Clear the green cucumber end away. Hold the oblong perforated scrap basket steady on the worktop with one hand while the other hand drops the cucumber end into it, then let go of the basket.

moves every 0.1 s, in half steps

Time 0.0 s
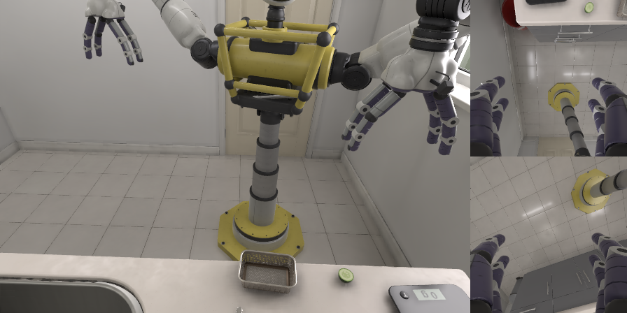C533 R366574569500600500592500460201t529383735i529616735m471616735r471384735e387506683 L607590413500600500400500506202t529617735i529383734m471383734r471617734e706503477

Rt500501500i500499500m500499500r500501500 Lt500499500i500501500m500501500r500499500
R501502494498498500500t500512500i500488500m500488500r500512500 L499500498t500488500i500512500m500512500r500488500
R502506484494496500500 L494500490500504502500i500512500m500512500r500488500
R503516464485492501500t500510499i500489499m500489499r500511499 L488502481498508501500t500489500i500511500m500511500r500489500
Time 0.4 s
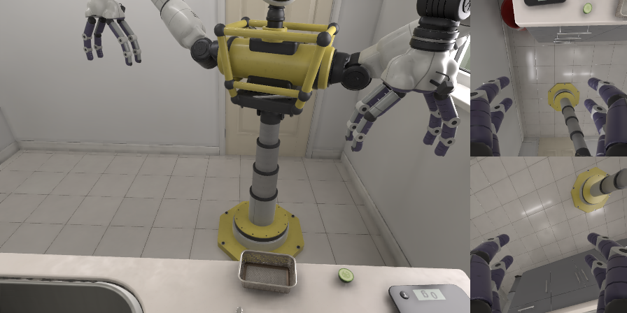C533 R366574566500600497593499462184t529395735i529605735m471605735r471395735e386507683 L606590412499600500400499508185t529606735i529395735m471395735r471605735e706503476

R506526444477488501500t500506499i500490499m500490499r500510499 L485504469495510503500t500494500i500511500m500511500r500489500
R507532430473484500500t500505500i500489500m500489500r500511500 L480502464495512505500t500495500i500511500m500511500r500489500
R509536422471484501500t500506500i500489500m500489500r500511500 L480502464494514507500t500495500i500511500m500511500r500489500
R509538414469484501500t500508500i500495500m500495500r500505500 L482504465494516507500t500493500i500511500m500511500r500489500
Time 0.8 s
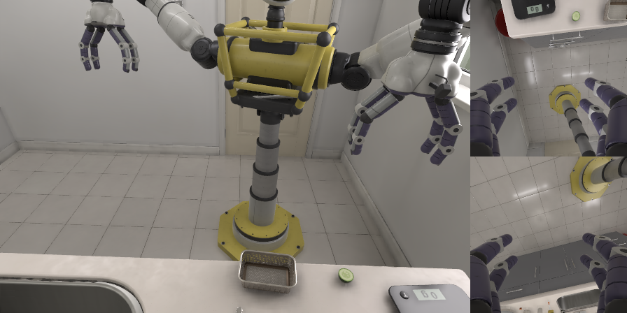C533 R368581550501598480596494473164t529402734i529592735m471592735r471408735e378516684 L602591404496600497402497518165t529598735i529407735m471407735r471593735e704503473

R511538416469484501500t500508500i500497500m500497500r500503500 L482504465492514506500t500492500i500511500m500511500r500489500
R511536414469484501500t500500501i500494501m500494501r500506501 L482502467492514506500t500492500i500511500m500511500r500489500
R513536413469484501500t500507502i500480502m500480502r500520502 L483502469492516506500t500492500i500511500m500511500r500489500
R513538413471484501500t500501500i500496500m500496500r500504500e454570486 L483504469492516506500t500492500i500512500m500512500r500488500
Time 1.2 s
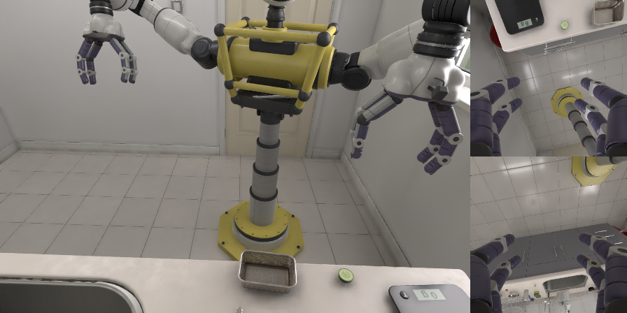C533 R370589531504592462599490487145t529409736i529580736m471580736r471420736e369528680 L599591397492599493405495529141t529588735i529421735m471421735r471579735e703505470

R516540411471484501500t500513500i500487500m500487500r500513500e454572485 L483506467492516506500t500491500i500512500m500512500r500488500
R516538411469486499500t500499499i500511499m500511499r500489499 L481504470492514508500t500491500i500512500m500512500r500488500
R519536408469486499500i500510499m500510499r500490499 L482504471494514509500t500490500i500512500m500512500r500488500
R523536409469486501500 L485504469494516507500t500490500i500512500m500512500r500488500
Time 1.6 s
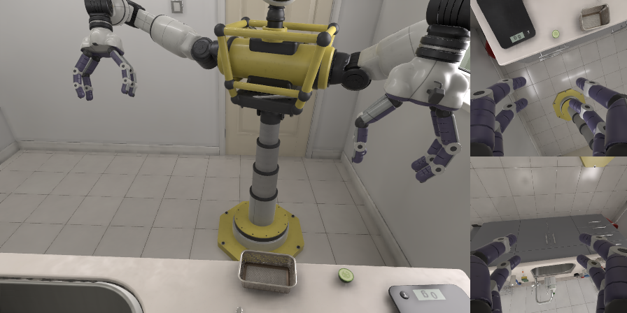C533 R374596512510584446599488500151t529411735i529588735m471588735r471412735e358542674 L595592391487599491409492540114t529576735i529436735m471436735r471564735e702508467

R525536409471486501500 L485504469492516506500t500490500i500512500m500512500r500488500
R527536410471486501500 L484504471492516506500t500490500i500512500m500512500r500488500
R528534410471486501500 L484502473492516508500t500489500i500512500m500512500r500488500
R531534407469486501500 L484506471492516508500t500488500i500512500m500512500r500488500
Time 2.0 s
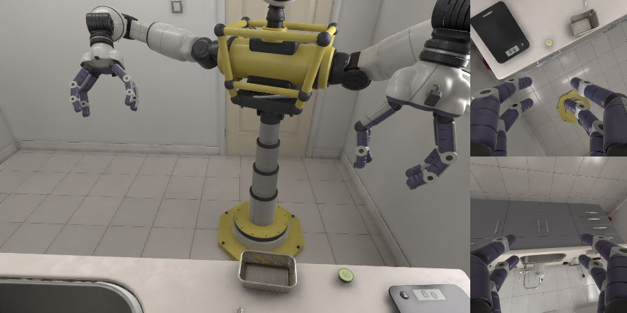C533 R380604493516573434599490513154t529410735i529590734m471590734r471410734e350557666 L591593384482598488415490552087t529562735i529450735m471450735r471550735e702510464

R535532408469486501500 L486508472494514509500t500488500i500511500m500511500r500489500
R539528411471486501500 L486506474494514509500t500488500i500506500m500506500r500494500
R543528410471488501500 L484506473492516506500t500487500i500504500m500504500r500496500
R549524409473490500500 L484506473492516506500t500493500i500501500m500501500r500499500
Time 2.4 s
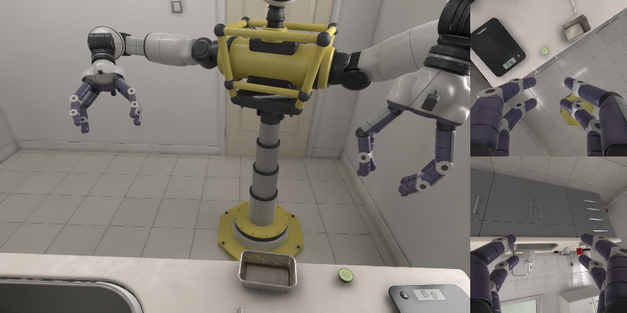C533 R389609474524560423597494525155t529410735i529590734m471590734r471410734e343578653 L588594379477596487422490562063t529546735i529458735m471458735r471542735e702513462

R558522409473492500500 L484506473492516506500t500494498i500511497m500511497r500489497e508526485
R562514415477496501500e488614415 L487508476494516509500t500495500i500501500m500501500r500499500e509526488
R570510416481498501500e495610406 L488508474494516509500t500491498i500510497m500510497r500490497e507522489
R576504420485500502500 L488508474494516509500t500499500i500499500m500499500r500501500e507522489
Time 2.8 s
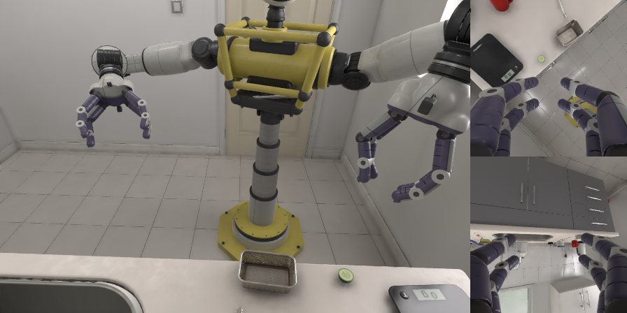C533 R402611456527549417595498530155t529410735i529590734m471590734r471410734e340603634 L584595373471595486430489571048t529539734i529465733m471465733r471535733e702517459

R583502424487502501500 L485508476492516508500t500501500i500496501m500496501r500504501e505522489
R588498427490506500500 L485510476492516508500e505522489
R591496432492506500500 L487508476492514508500e505522489
R595494435494506500500 L487508476494514509500
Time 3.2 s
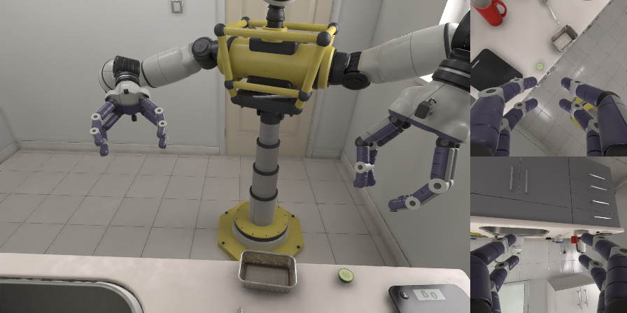C533 R420611442525544414596500527155t529410735i529590734m471590734r471410734e343622609 L581597368465593486440490579056t529541734i529460734m471460734r471540734e702521456

R600494436496508499500 L485512476494516509500
R599490440496508499500e545556359 L487512476494516507500
R599490442498508501500e551544360 L487512476492516506500
R598490444498508501500e559536362 L485512478492516508500
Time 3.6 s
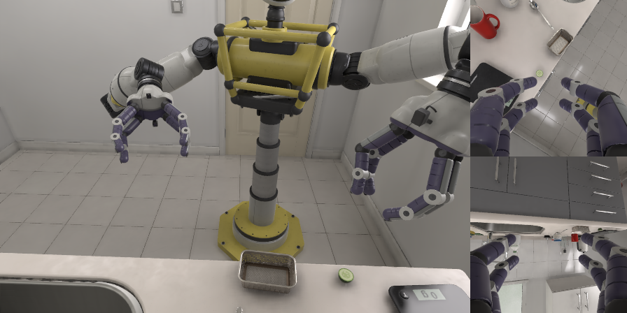C533 R441609429520543412598500522155t529410735i529590734m471590734r471410734e353634579 L578599363460591487451491587056t529541734i529460734m471460734r471540734e700524453

R602490445498508500500e567530364 L485512476492516508500
R604492447498508500500e572522367 L489516477494514509500
R604490447500508500500e580516367 L487516478494516509500
R605490450500510500500e585510375 L487516476492516508500
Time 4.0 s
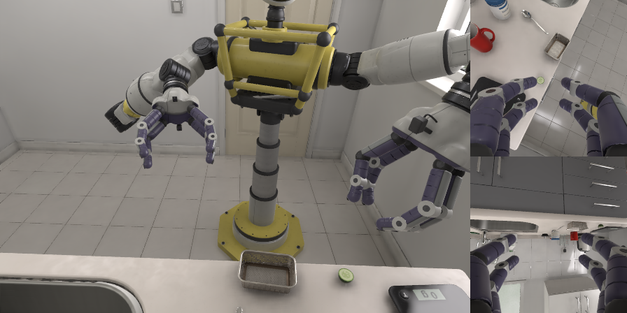C533 R462607418514543411599500516155t529410735i529590734m471590734r471410734e368639552 L575602358455588489462493592056t529541734i529460734m471460734r471540734e699528449

R605490450500510500500e590504380 L487518476492514508500
R605494452500510500500e592500389 L485518478492514508500
R607494450498508500500e596496396 L487522478494516509500
R605496450498508500500e600492405 L487524478494516509500
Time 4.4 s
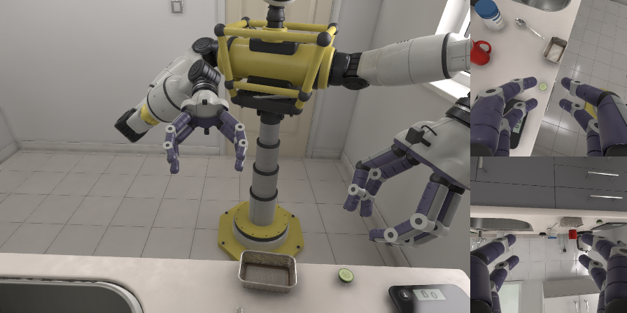C533 R483606408508542410600500508155t529410735i529590734m471590734r471410734e388639528 L572606354449586491474495596056t529541734i529460734m471460734r471540734e698533446

R605498452500510500500e600488412 L484526480492514508500
R605500452500510500500e578456416 L484528480492514506500
R600504455498510500500e546414421 L488530483494514507500
R592508455498510500500e533388426 L486532482494512507500e492512490
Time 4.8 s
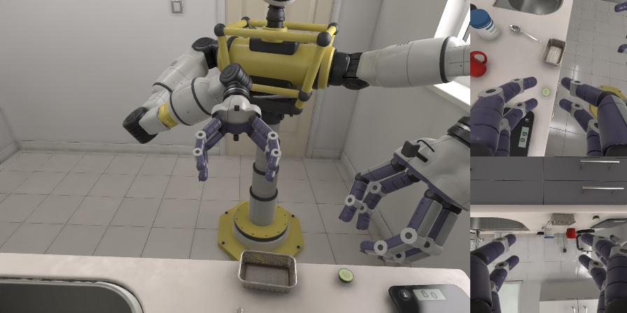C533 R503606399500542409600500499155t529410735i529590734m471590734r471410734e404630511 L568612350445583493485498599056t529541734i529460734m471460734r471540734e696537442

R595516451500510500500e543382426 L485540484495508505500e488502491
R591526450502510500500e556390433 L483542485495506505500e486500490
R574540452502510500500e557408446 L486546490e485498492
R551544459502510499500e546434464 L492540492e486490497
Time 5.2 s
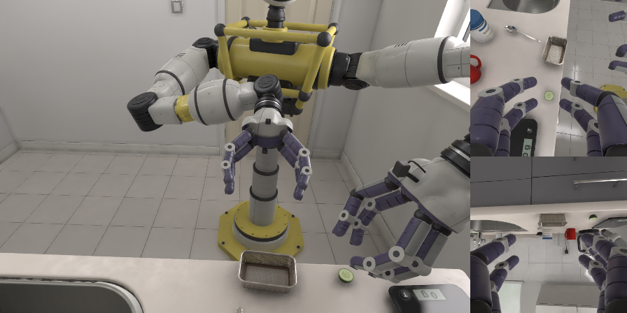C533 R520612389489541409599501489155t529410735i529590734m471590734r471410734e417608497 L565621347443582494489500599056t529541734i529460734m471460734r471540734e692537440

R525538473502506499500e528462480 L493524496
R507524487504502499500e506478493 L496512499
R497514495e494490500
L500502500
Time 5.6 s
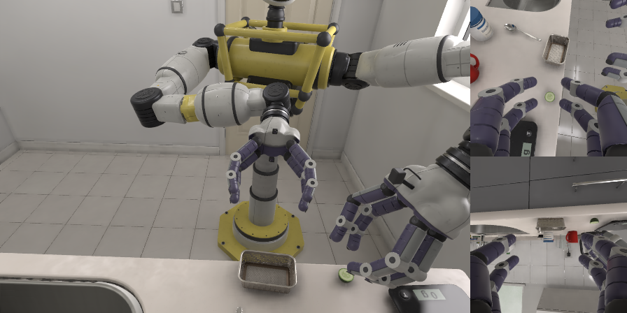C533 R522617386487542410599500486155t529410735i529590734m471590734r471410734e421603493 L565623347443582493489500599056t529541734i529460734m471460734r471540734e691537439

hold
hold
L496510501
L491520502
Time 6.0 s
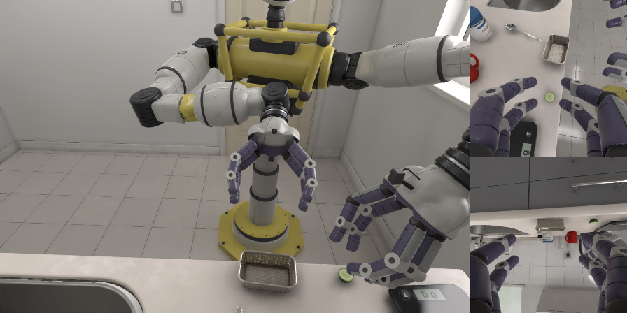C533 R522617386488542410599500487155t529410735i529590734m471590734r471410734e421603494 L564624347443582493489500599056t529541734i529460734m471460734r471540734e691537439

L487532503
L485538502
L485542502502500500500
L485542502
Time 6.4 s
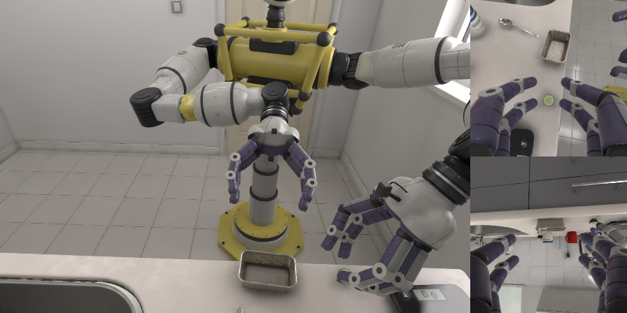C533 R522617386488542410599500486155t529410735i529590734m471590734r471410734e421603494 L561632347443582494489499599056t529541734i529460734m471460734r471540734e688539437

L487536501
L491528502e489496495
L496518501498498500500e490486500
L498510500e492486500
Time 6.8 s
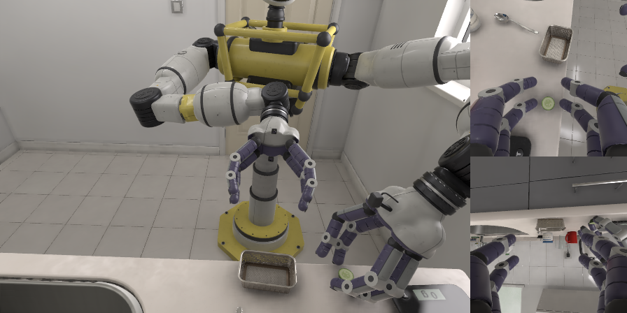C533 R522617386488542410599500486155t529410735i529590734m471590734r471410734e421603494 L559638347443582493488500599056t529541734i529460734m471460734r471540734e686539436

L500506500e494490500
Le496496499
hold
Lm500499500r500501500
Lt500495500i500506500m500505500r500495500
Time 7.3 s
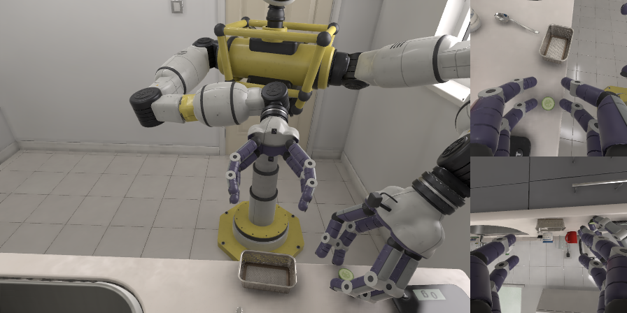C533 R522617386488542410599500487155t529410735i529590734m471590734r471410734e421603494 L559638347443582493488500599056t529541734i529460734m471460734r471540734e685537436

Lt500489500i500512500m500511500r500488500
Lt500489500i500512500
Lt500489500i500511500m500512500r500488500
Lt500499500i500503499m500503499r500497499
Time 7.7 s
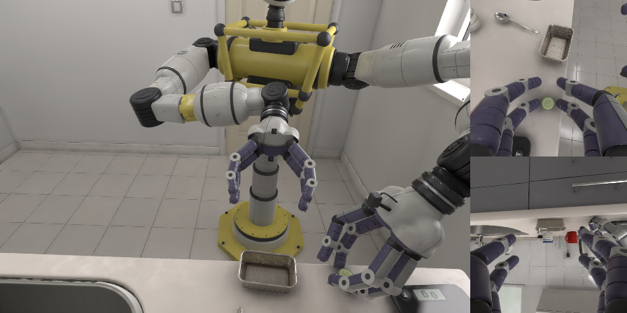C533 R522617386488542410599500487155t529410735i529590734m471590734r471410734e421603494 L559638347443582493488500599032t529529734i529472735m471470734r471530735e685537436

Lt500496499i500507498m500508498r500493498
Lt500494498i500511496m500512496r500488496
Lt500491497i500512496m500513496r500487496
Li500509497m500512496r500487496
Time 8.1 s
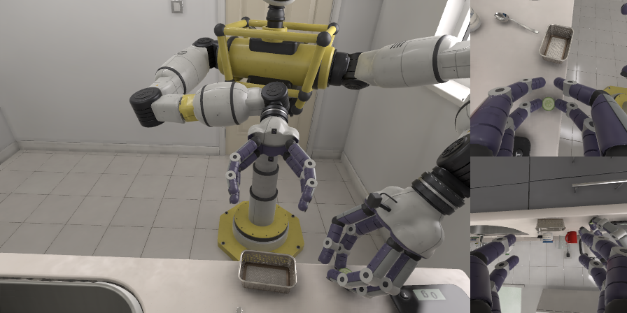C533 R522617386488542410599500487155t529410735i529590734m471590734r471410734e421603494 L559638347443582493488500599014t529522732i529482731m471473734r471527734e685537436

Lt500497499
hold
hold
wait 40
L501492496
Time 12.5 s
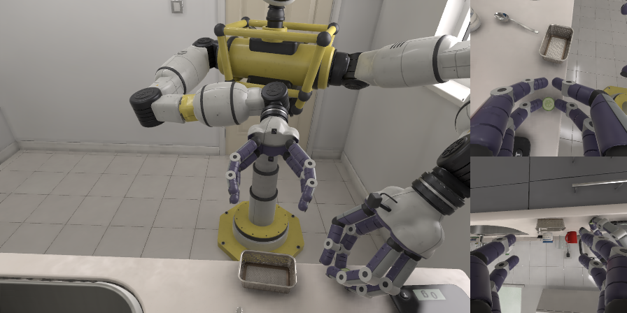C533 R522617386488542410599500487155t529410735i529590734m471590734r471410734e421603494 L559638347443582493488500599007t529519731i529486730m471474733r471527734e685537436

L498478491
L492452484
L484434482500498498500
L470418478501494496500
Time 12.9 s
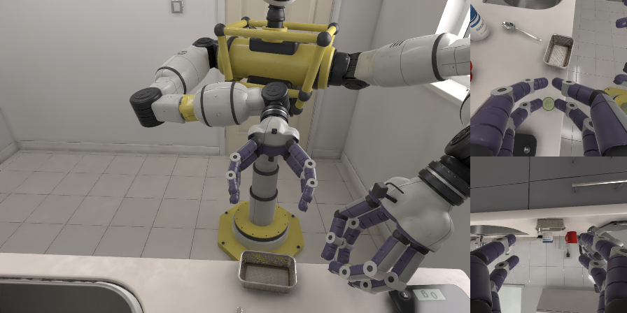C533 R522617386488542410599500486155t529410735i529590734m471590734r471410734e421603494 L557628344443582493487500599007t529519731i529486730m471474733r471527734e683535436

R500502498 L456412479501492494500
R499506489 L440416485502488492500
R499512479e502498499 L426426490500484492500
R495522462e502498499 L414446497500480490500
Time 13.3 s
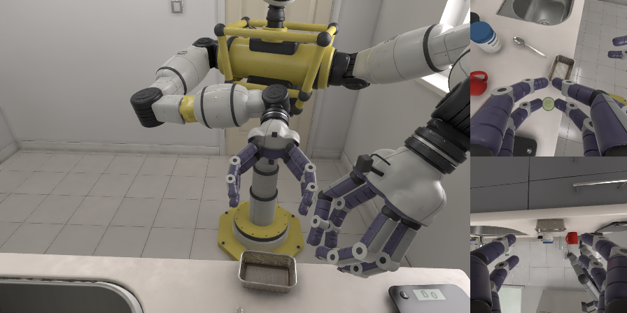C533 R522618383487542410599500486155t529410735i529590734m471590734r471410734e421603494 L545612341448585489478499597007t529519731i529486730m471474733r471527734e671523435

R497530446e505494497 L408466504500480490500
R496536435e507494498 L403496507500478490500e404458497
R494536433e507496496 L411524511500480490500e424496483
R496536435e507498498 L429550511500484492500e455532472
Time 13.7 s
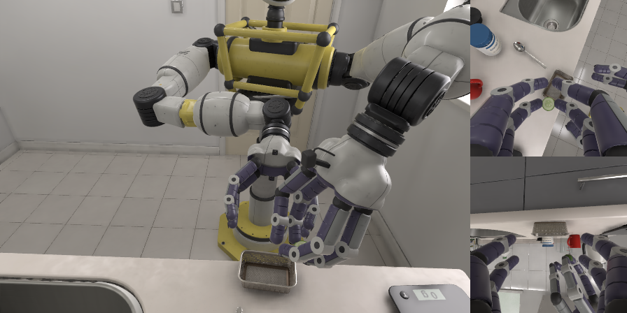C533 R521626370486543411599501485155t529410735i529590734m471590734r471410734e424601492 L526612342457589484464499593007t529519731i529487730m471474733r471527734e651516433

R494536433e509500498 L449564508499488496500e479550468
R493532436e509502498 L472568503e496546476
R493528445e509502498 L489554503e506534485
R495522455e509504498 L498536501
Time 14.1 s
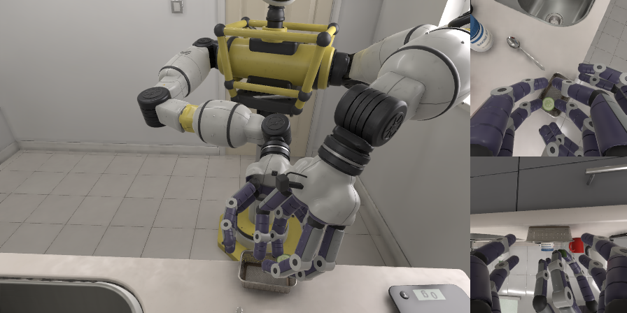C533 R519632357487543411599501485155t529410735i529590734m471590734r471410734e428601491 L521624343459590483460500592007t529519731i529487730m471474733r471527734e647524428

R497518464e504500499 L500522500
R498512477 L500512500
R497508487
R499502496
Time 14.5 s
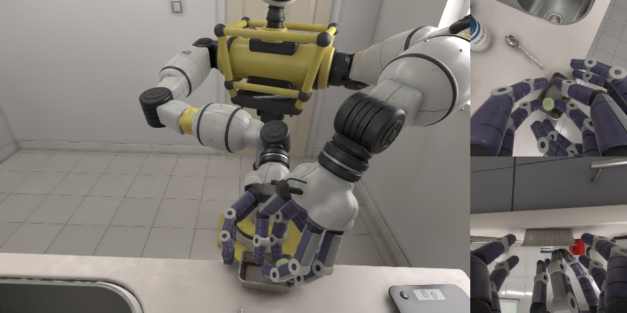C533 R519634352487543410599500486155t529410735i529590734m471590734r471410734e430601490 L521627343459589482460500592007t529519731i529487730m471473733r471527734e648526427

hold
hold
hold
Rt500515500i500488500m500488500r500512500
hold
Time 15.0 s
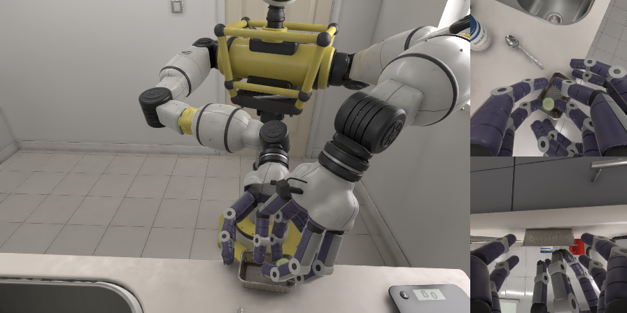C533 R519634352488542410599500487150t529413735i529588734m471588734r471412734e429601491 L521627343458589482460500592007t529519731i529487730m471473733r471527734e648526427

Ri500488500m500488500r500512500
Ri500488500m500488500r500512500
Ri500488500m500488500r500512500
Rt500502500i500488500m500488500r500512500
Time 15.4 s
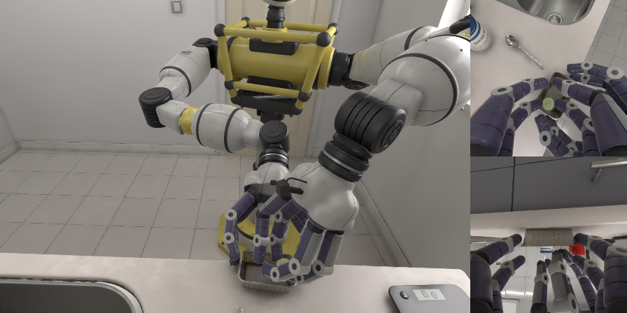C533 R519634352488542410599500487124t529424735i529574734m471574734r471426734e429601491 L521627343458589482460500592007t529519731i529487730m471473733r471527734e648526427

Rt500507500i500495500m500495500r500505500
Rt500509500i500495500m500495500r500505500
Rt500498500i500498500m500498500r500502500
Rt500499500i500491500m500493500r500507500
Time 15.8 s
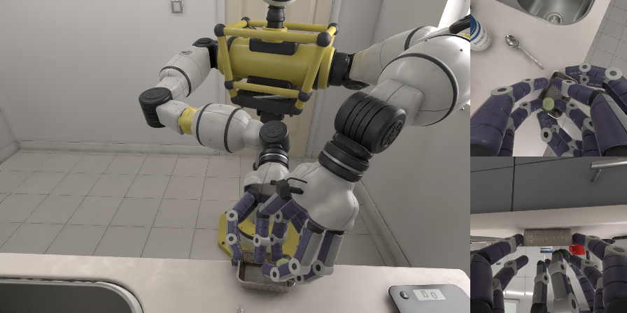C533 R519634352488542410599500487113t529428735i529568734m471565734r471435734e429601491 L521627343458589482460500592007t529519731i529487730m471473733r471527734e648526427

Rt500503500i500485499m500489499r500511499
Rt500509500i500485499m500487499r500513499
R500502500
Rt500513499i500484498m500490499r500508499
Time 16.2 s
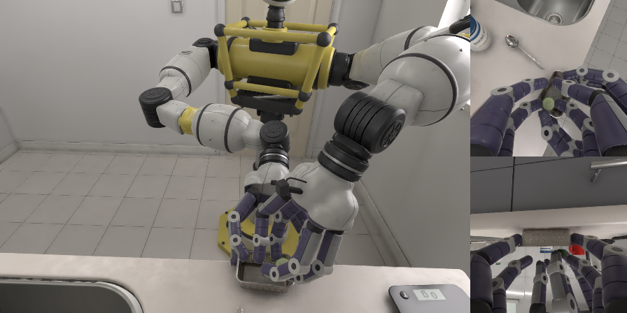C533 R519634352488542410599500487111t529426735i529564735m471558734r471448734e430601491 L521627343458589482460500592007t529519731i529487730m471474733r471527734e648526427

R498504500
hold
hold
Lm500511497
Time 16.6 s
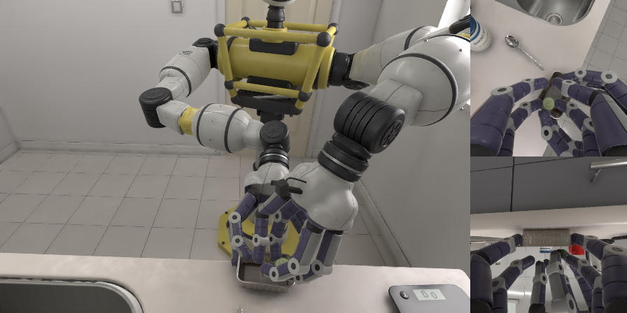C533 R519635352488542410599500487111t529427734i529564734m471556734r471452733e430602491 L520627343458589482460500592007t529519731i529487730m471474733r471527734e648526427

Lt500504501i500495501m500506498r500492497
Lt500510502i500486503m500498500r500501499
Lt500514503i500480504m500492501r500506500
Lt500511502m500491501r500507500
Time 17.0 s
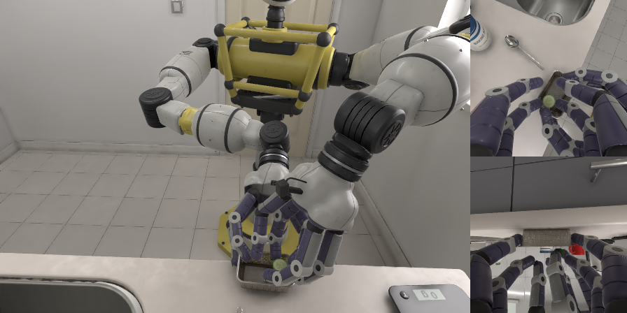C533 R519635352488542410599500487111t529427734i529564734m471551733r471452733e430602491 L521627343458589482460500592034t529531734i529472733m471470734r471531734e648526427

Rt500511499m500495499 Lr500506501
Rt500508500i500486499m500500501r500498501 Li500496501m500497501r500503501
Rt500506500i500489499m500503501r500495501
R500502500500500500500t500505500i500491499m500506501r500493501 Lt500502501
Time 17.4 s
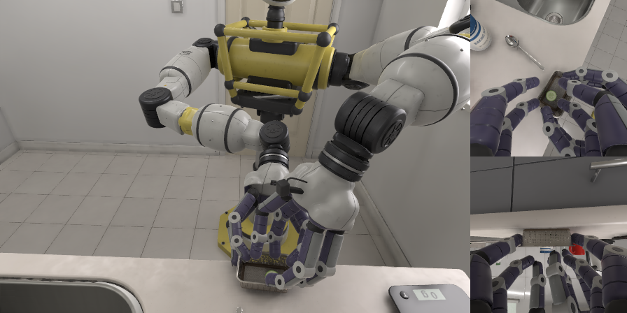C533 R519635352488542410599500487111t529427734i529564734m471551734r471449734e429602491 L521627343458589482460500592043t529534734i529466734m471465735r471535735e648526427

Rt500504500i500493499m500507500r500493500 Lt500501501r500499500
Rt500505500i500491499m500503500r500497500
Ri500491500m500499500r500501500 L500498500t500506500i500494500m500494500r500505500
Rt500502500i500497500 L503490497t500513500i500487500m500487500r500513500
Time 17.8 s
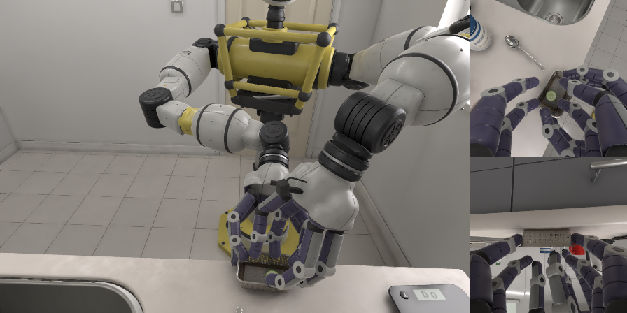C533 R519635352488542410599500487112t529427734i529565734m471554734r471445734e429602491 L521626343459589482460500592050t529538735i529463734m471462735r471537735e648526427

Rt500499500i500501500m500499500r500501500 L506480493
Rt500496500i500503500m500503500r500497500 L513462489t500508500i500492500
Rt500495500i500505500m500505500r500495500 L520448486
R500500500t500484500i500517500m500527500r500473500 L525440490
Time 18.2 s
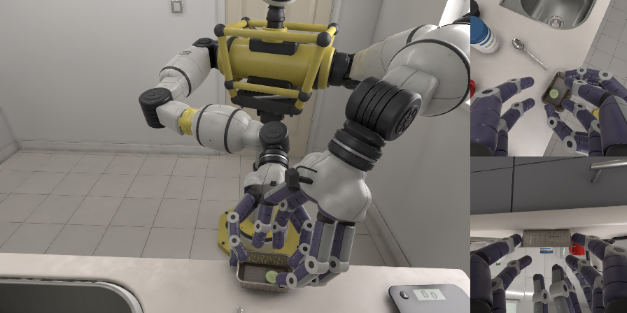C533 R519635352488542410599500487121t529422734i529569734m471557734r471443734e429602491 L524618341458589482460500592070t529548735i529453734m471452735r471547735e650524429

Rt500481500i500523500m500534501r500467501 L528438495
Rt500487500i500518500 L531438499t500499500
R500498502t500499500r500486500 L533440506
R501494511 L536442511
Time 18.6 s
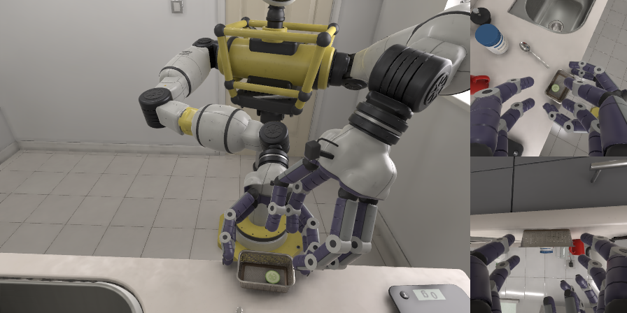C533 R519635352488542410599500487155t529408734i529589735m471589735r471411735e429602491 L531605341458589482460500592069t529548735i529453734m471452735r471548735e655519432

R504486526 L539444516
R508472549e481484503 L536452519
R508462566e476480504 L530462520
R510452575e476476504 L521474514
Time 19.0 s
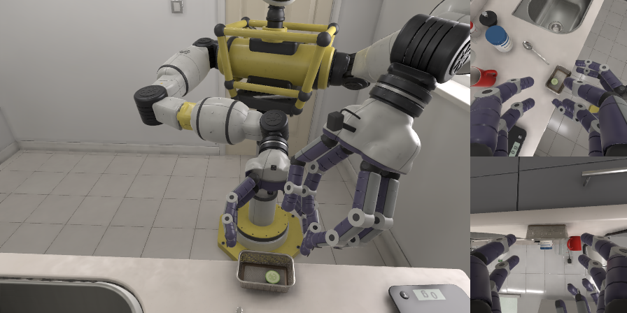C533 R520629364489542410599499488153t529410735i529589735m471589735r471410735e425600492 L538595345458589481460500592069t529548735i529453734m471452735r471548735e662515437

R512450575e481478503 L512484509
R510452566e487478501
R509460556e496484499
R506468541e500486498
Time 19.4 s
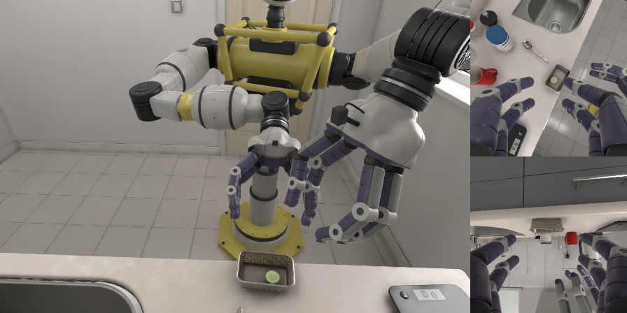C533 R522620376489542410599499488153t529410735i529589735m471589735r471410735e421596493 L539594346458589482460500592069t529548735i529453734m471452735r471548735e664514438

R502480523e503484497 L500500500
R501490511e505492497
Re502496499
L500500500
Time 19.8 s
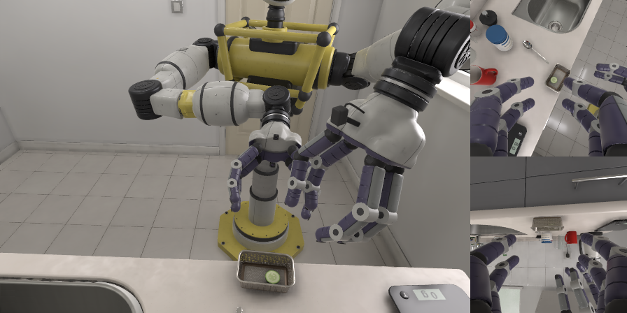C533 R522617379488542410599500487153t529410735i529589735m471589735r471410735e421595492 L539594346458589482460500592069t529548735i529453734m471452735r471548735e663514438

hold
hold
hold
hold
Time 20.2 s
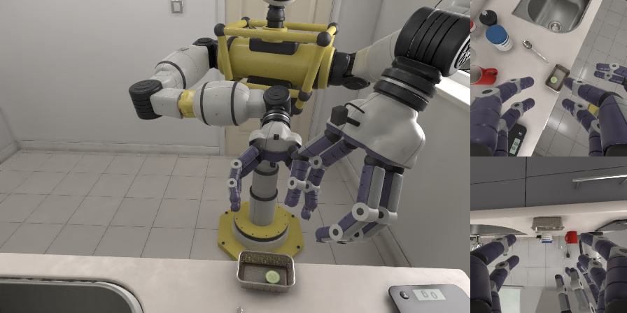C533 R522617379488542410599500487153t529410735i529589735m471589735r471410735e421594492 L539594346459589482460500592069t529548735i529453734m471452735r471548735e663514438

hold
hold
hold
hold
